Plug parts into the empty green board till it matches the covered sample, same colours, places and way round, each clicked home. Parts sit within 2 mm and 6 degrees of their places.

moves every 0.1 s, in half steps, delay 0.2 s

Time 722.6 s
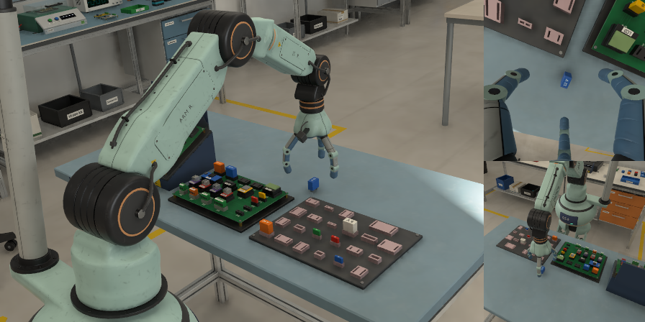C525 R533671589499600499449500586111t500434647i554531647m446531647e487569527

R499500499500582500500t500508500i490494500m510494500
R499500499500582500500t500508500i490494500m510494500
R499500499500582500500t500508500i490494500m510494500
R499500499499582501500t500509500i490494500m510494500
R500498500499584501500t500509500i489494500m511494500
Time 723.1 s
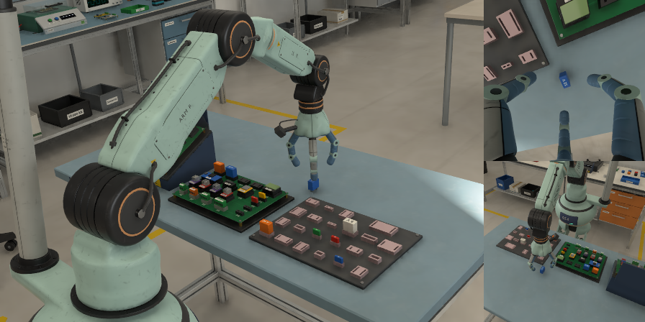C525 R533671589499600500523500597080t500446647i539522647m461522647e487568527

R500500500500582500500t500511500i489494500m511494500
R499500499499582499500t500512500i489494500m511494500
R499500499500582500500t500513500i495497500m505497500
R499500499500582500500t500513500i495497500m505497500
R499500499500582500500t500510500i499499500m501499500
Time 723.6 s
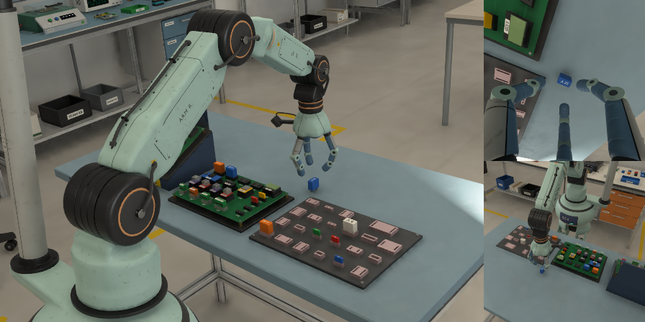C525 R532671589499600499585501553045t500463647i523514647m477513647e487568527

R499500501500584500500t500503499i493496498m507496498
R500500500500582500500t500505500i499499500m501499500
R499500499500582500500t500504499i496498499m504498499
R499500499500582500500t500503500i501501501m498501501
R499500499499582501500t500501500
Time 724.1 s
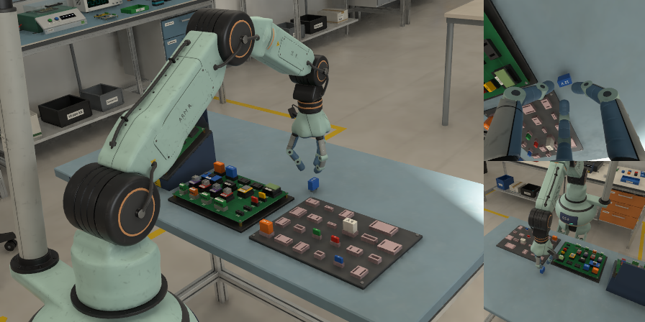C525 R532671589499600499597501478029t500475647i519511646m482510646e487568527

R500500500497582500500
R500500500499580499500
R497508500500574500500i501500500
R497514500500562500500
R500518500500544500500
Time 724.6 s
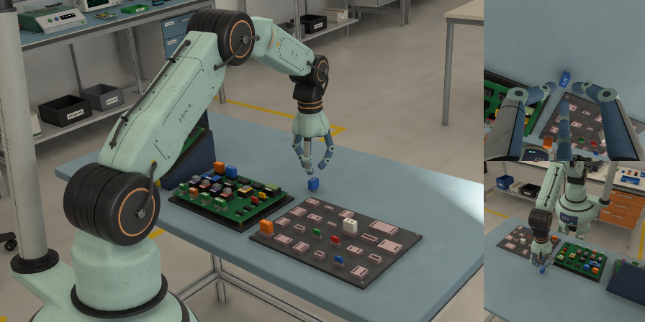C525 R532671589499600499555500416029t500477647i519511647m480511647e487568527

R500518500500526500500
R500510500500512500500
hold
R500500500
hold
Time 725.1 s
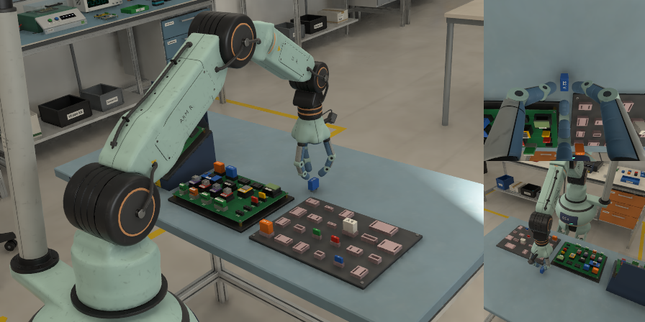C525 R531674589498600499528500404030t500477647i520511647m480511647e488570528

hold
R500510500
R500522500499500499500
R500528500
R500526500
R500520500
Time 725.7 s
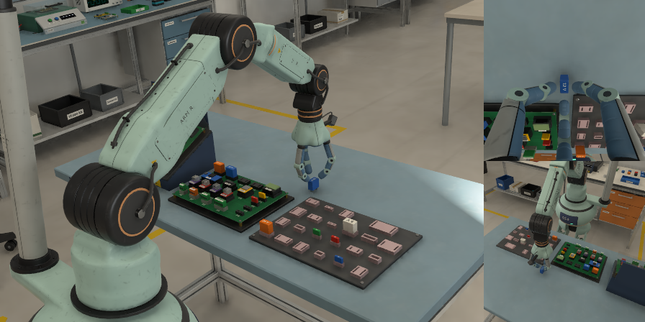C525 R531678589499600499528499404030t500477647i520511647m480511647e488572529

R500512500
R500504500
hold
hold
R500500500t500505500i495497500m505497500
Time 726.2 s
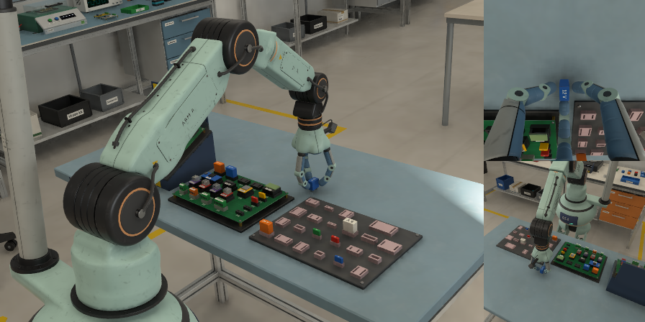C525 R531681589499600499528499404030t500477647i520511647m480511647e488573530

hold
Rt500505500i495497500m505497500
Rt500505500i495497500m505497500
Rt500505500i495497500m505497500
Rt500502499i496498498m505498498
Rt500507496i489494493m511494493
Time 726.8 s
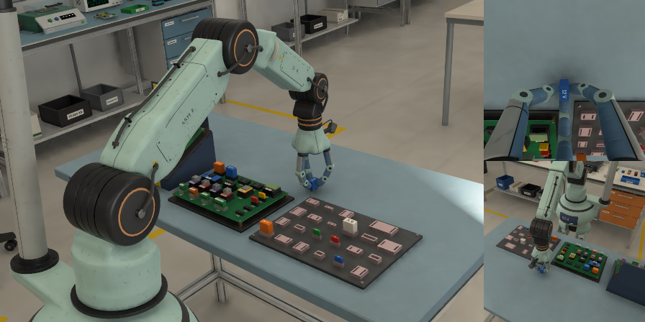C525 R531681589499600499528499404017t500483647i515508648m485508648e488573530

Rt500512493i483490489m517490489
Rt500515492i481490488m518490488
R500492500
R499482499501498499500i482489489m518490489
R492466500501490499500i482489488
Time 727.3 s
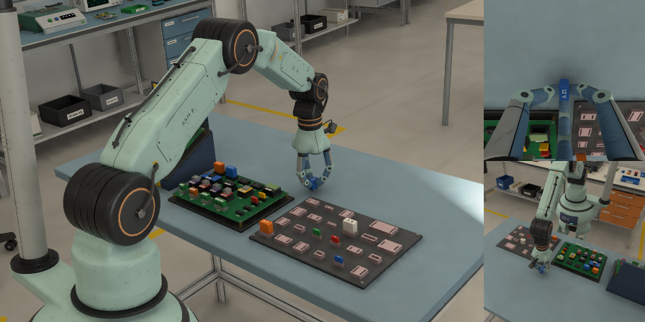C525 R531681589499600499528499404013t500485646i513507646m488507646e488573530

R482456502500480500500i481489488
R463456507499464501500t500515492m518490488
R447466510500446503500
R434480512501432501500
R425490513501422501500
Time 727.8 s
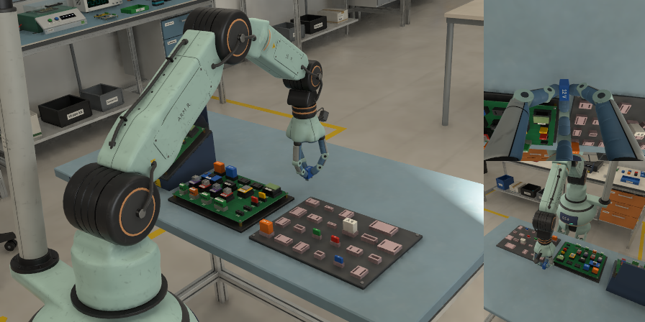C525 R526671590499600499548500412013t500485646i513507646m488507646e483565528

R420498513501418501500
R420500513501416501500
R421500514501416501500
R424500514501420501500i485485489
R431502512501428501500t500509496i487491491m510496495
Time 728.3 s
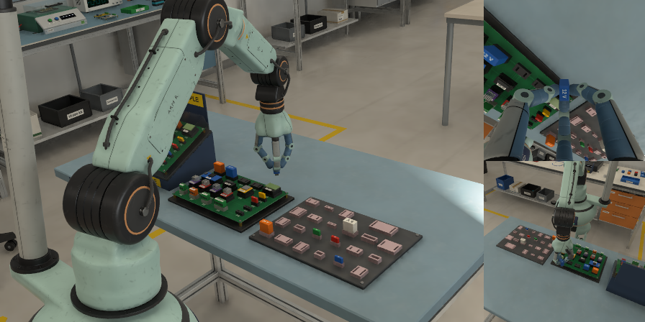C525 R505670593499600500595501469000t500490643i506506643m497501640e473559528

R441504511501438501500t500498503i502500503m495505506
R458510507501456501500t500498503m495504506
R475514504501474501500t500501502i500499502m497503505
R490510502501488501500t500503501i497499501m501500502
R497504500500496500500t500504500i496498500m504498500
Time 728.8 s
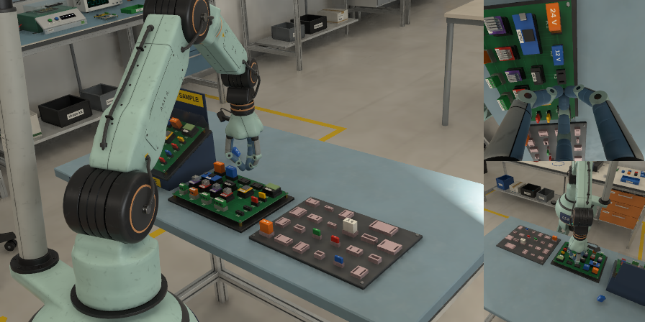C525 R489671596498600501597502524004t500489646i508505646m492504645e467557529

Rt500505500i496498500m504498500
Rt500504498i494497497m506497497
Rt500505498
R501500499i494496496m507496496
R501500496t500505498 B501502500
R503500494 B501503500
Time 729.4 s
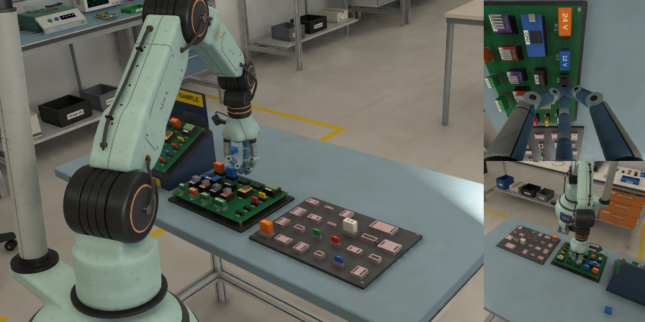C525 R489672596498600501596502528000t500492647i506504647m493504647e467557530

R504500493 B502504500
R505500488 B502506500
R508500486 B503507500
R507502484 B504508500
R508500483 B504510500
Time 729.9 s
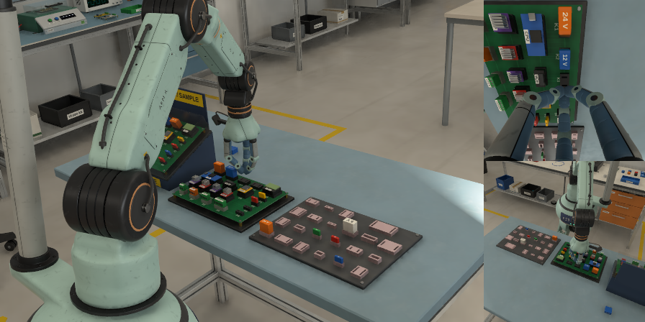C525 R489672596498600501596502528000t500492647i506504647m494504647e467556531

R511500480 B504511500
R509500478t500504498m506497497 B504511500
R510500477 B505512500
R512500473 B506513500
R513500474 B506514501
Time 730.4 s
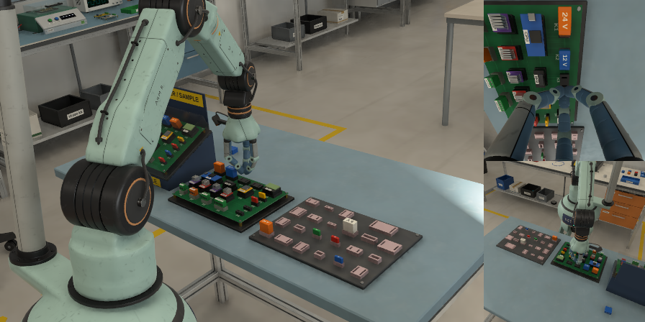C525 R489672596498600501596502528000t500492647i506504647m494504647e465553534

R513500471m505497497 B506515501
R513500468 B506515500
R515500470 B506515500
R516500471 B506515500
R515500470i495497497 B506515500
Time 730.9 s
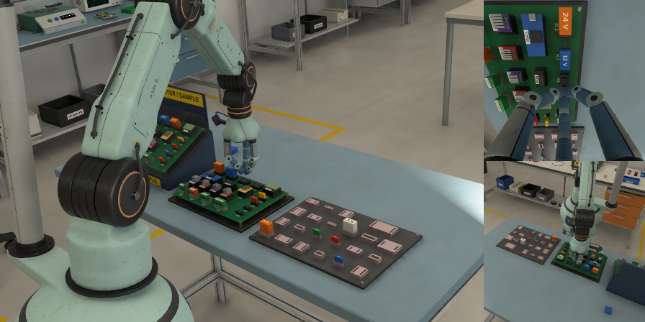C525 R489672596498600501596502528000t500492647i506504647m493504647e463550537

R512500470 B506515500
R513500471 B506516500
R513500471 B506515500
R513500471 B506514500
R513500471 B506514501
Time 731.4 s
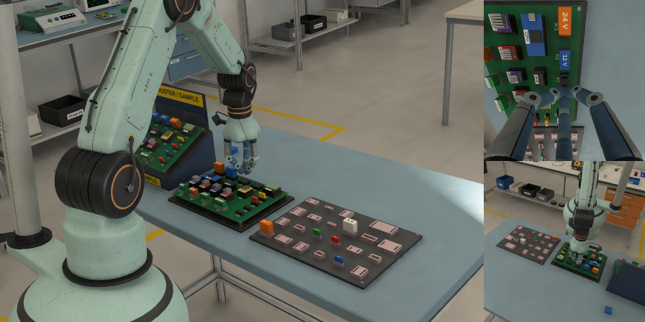C525 R488672596498600501596502528000t500492647i506504647m493504647e461548541

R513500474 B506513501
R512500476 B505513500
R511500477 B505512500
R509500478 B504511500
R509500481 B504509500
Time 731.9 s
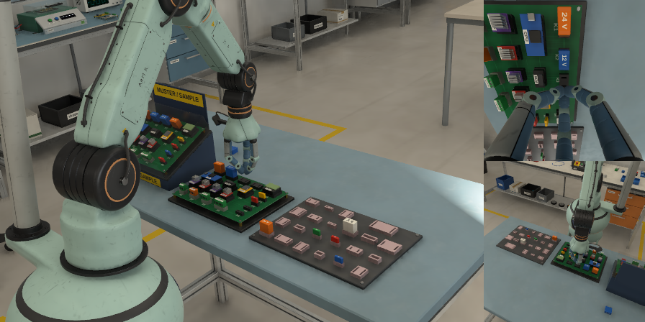C525 R489672596498600501596502528000t500492647i506504647m493504647e459546545

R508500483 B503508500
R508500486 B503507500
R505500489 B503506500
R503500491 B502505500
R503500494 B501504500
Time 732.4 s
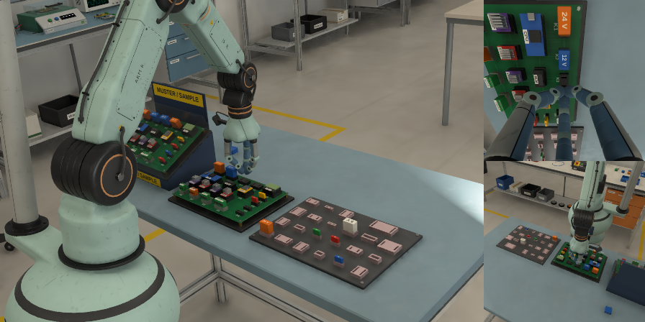C525 R489672596498600501596502528000t500492647i506504647m493504647e458545547

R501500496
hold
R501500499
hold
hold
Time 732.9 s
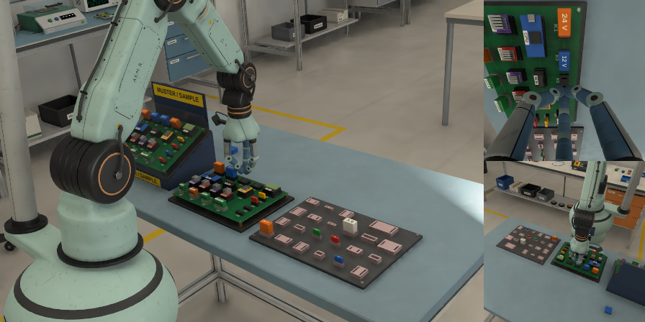C525 R488672596498600501596502528000t500492647i506504647m493504647e457544548

R503494506497502497500
R506486511496506496500t500499499i499499498m501499498
R512478522497510497500t500488500i510506500m490505500
R518472533499514499500t500479500i520512500m480511500
R523472549500524500500t500478500i520512500m480512500
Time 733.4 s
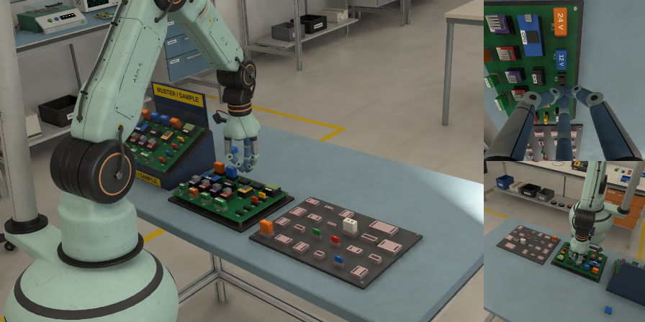C525 R489670598499600499597501525001t500491647i507504647m493504647e457545548

R523476566500532500500i514508500
R522486581500536500500t500495500
R517500590500538500500t500499500
R509510593501536499500i501500500
R499512595501532499500i499500500
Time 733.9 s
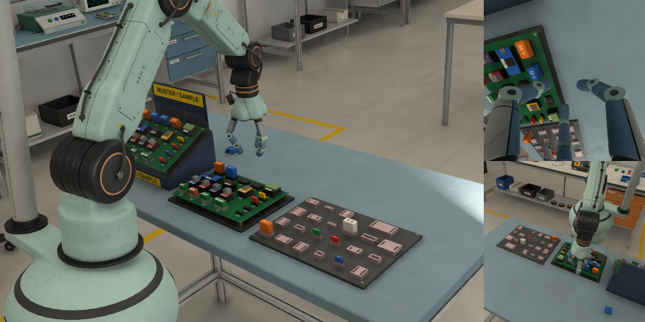C525 R495664615499600498600501498048t500468647i528516647m472516646e460553557

R489512594501522499500i499500500m501500500
R480512588501510499500
R470514582503504500500
R462516579503504500500
R456520571
